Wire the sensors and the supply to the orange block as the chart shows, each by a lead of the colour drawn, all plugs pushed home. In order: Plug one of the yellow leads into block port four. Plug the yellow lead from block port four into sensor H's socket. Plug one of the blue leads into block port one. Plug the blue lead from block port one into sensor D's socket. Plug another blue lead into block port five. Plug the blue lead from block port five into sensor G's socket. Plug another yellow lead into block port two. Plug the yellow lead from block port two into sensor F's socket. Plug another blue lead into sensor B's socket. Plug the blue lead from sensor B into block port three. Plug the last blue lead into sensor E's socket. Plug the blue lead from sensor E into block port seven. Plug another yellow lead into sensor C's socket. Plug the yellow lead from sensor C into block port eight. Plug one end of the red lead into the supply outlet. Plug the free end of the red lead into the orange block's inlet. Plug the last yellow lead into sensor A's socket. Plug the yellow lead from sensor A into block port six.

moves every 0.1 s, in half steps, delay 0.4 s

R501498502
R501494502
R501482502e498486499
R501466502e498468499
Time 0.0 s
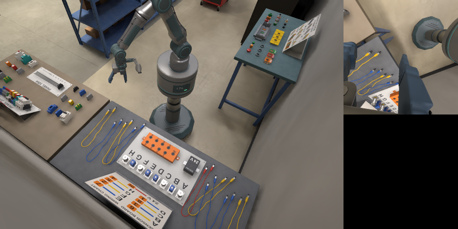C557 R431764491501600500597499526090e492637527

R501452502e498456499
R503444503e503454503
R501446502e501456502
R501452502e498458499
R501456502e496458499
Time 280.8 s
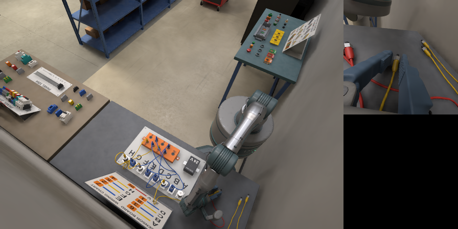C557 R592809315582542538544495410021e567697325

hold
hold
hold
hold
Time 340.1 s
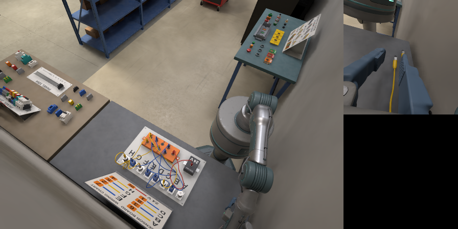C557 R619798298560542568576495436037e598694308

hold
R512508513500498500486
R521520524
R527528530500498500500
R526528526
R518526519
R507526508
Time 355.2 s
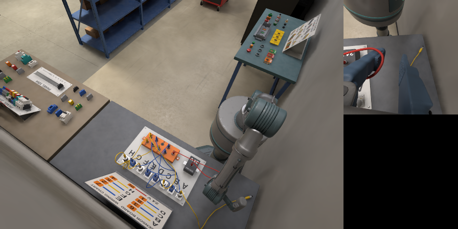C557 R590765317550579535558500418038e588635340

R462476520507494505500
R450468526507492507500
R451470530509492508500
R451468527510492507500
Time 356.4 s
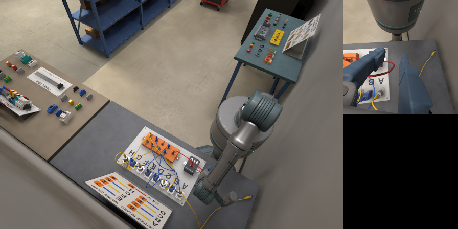C557 R570750324538577551566516427037e586632344

R490486502
hold
hold
hold
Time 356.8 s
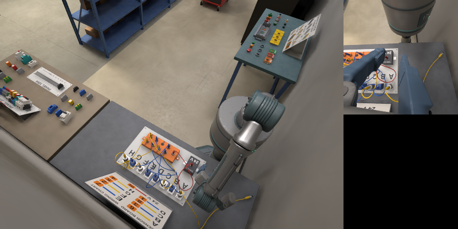C557 R561740323528575560570527434037e587632344

hold
R503498504
hold
R503498504
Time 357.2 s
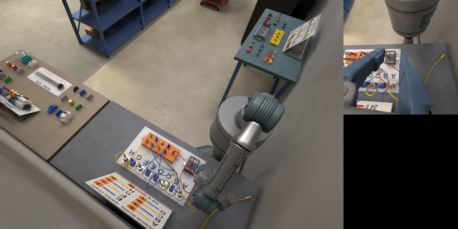C557 R561739323528574562571527435037e587632344

R503498504
hold
hold
hold
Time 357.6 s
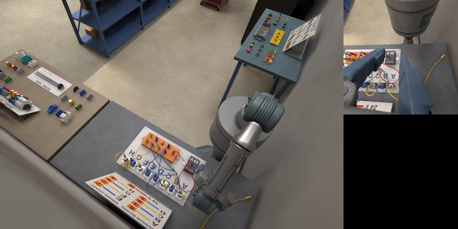C557 R561740323528574562571527435037e587632344

hold
hold
hold
hold
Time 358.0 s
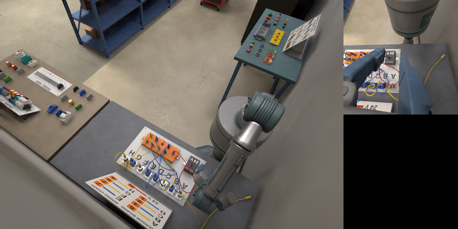C557 R561740323528574562571527435037e587632344

hold
hold
hold
hold
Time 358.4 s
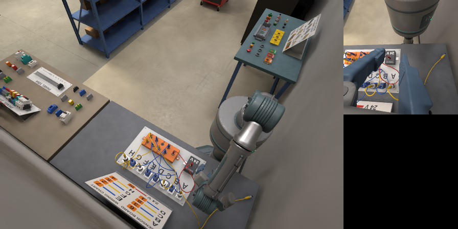C557 R561740323528574562571527435037e587632344

R526498497501496498500
R554498490500492496500
R585498482496494489500
R602496479490502484500
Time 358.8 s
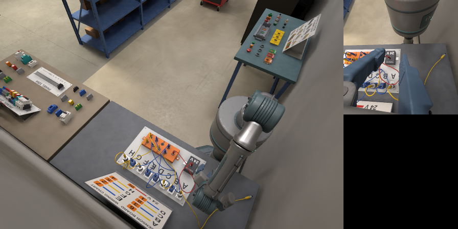C557 R561740323528574562571527435037e587632344

R607496478489506480500
R608498478489506479500
R609500475490506479500
R609506474491506478500
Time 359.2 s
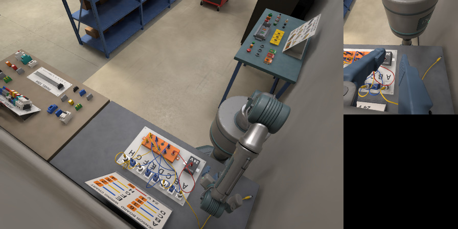C557 R573740320529573562575523438037e593630342

R606518475495508478500
R601532478497510476500
R590552479501512476500
R578566484505516476500
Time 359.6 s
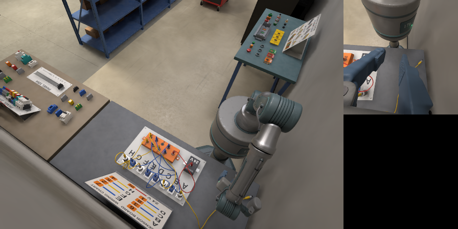C557 R595740314541572555575508434037e600628341

R562582488508522476500
R547590491510528478500
R535594491510530478500
R529594493510532481500
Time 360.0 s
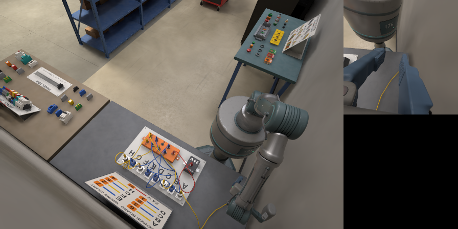C557 R615748309555565552571497429037e602636332

R524596494511532482500
R524596494509534483500
R524598493509534486500
R524598493507532487500
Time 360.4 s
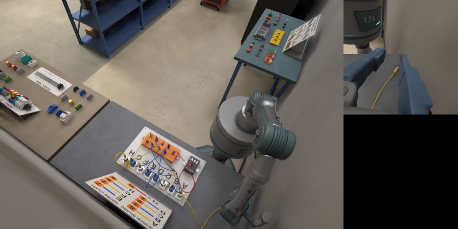C557 R624767307573551545556493417037e594654322

R518582495505520491500
R513560498503510497500
R507532498
hold
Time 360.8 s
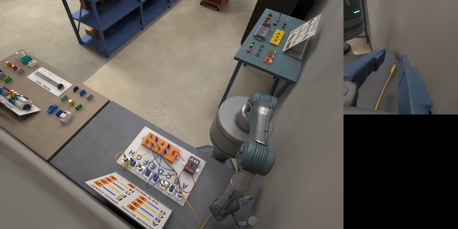C557 R629787305587539531535495407037e587676316

R500500503499500502500
hold
R505500504500500500483
R516510509
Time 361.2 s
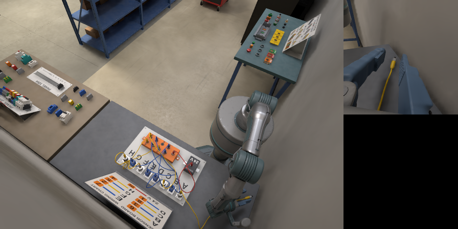C557 R631798304590536526529496404037e586684315

R530522514500502500500
R536528520
R536528519500504500500
R523528514
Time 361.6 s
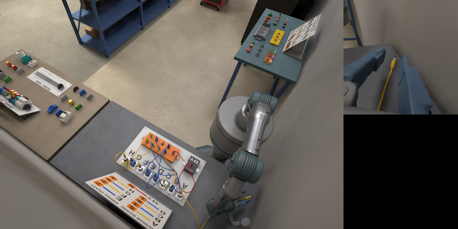C557 R631798304590536526529496404037e586685314

R509526508
R502520501
R500516503
R500512503
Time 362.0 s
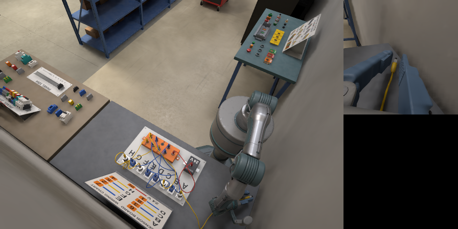C557 R638804308590536524527497404020e589689312

R501508506
hold
R501502506
R500502506499500502479
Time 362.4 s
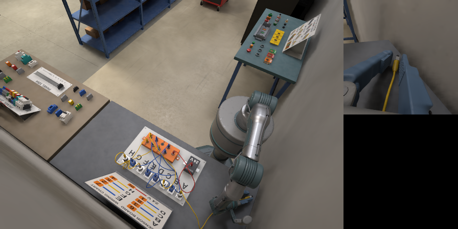C557 R638809308590535524527497404020e588693312

hold
hold
R502502504501498501500
hold
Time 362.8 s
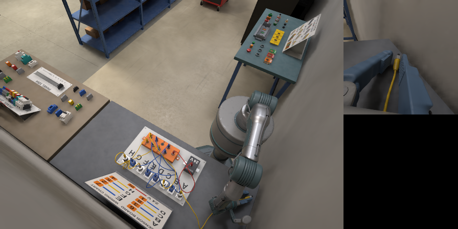C557 R638809308591535523527496404020e588694312

hold
R502500504
R500492506
R500478506
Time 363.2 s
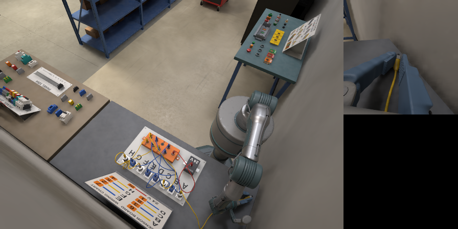C557 R638809308590535524527496404012e588694312

R500456503
R502446501
R503460502
hold
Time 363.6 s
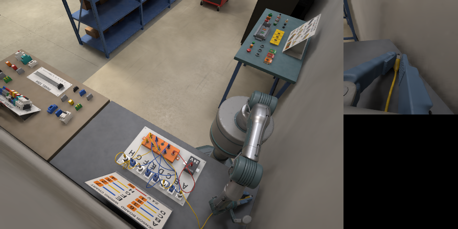C557 R638808308590536524527497404012e588692312

hold
hold
R491478505499502502500
R480458510497500508500
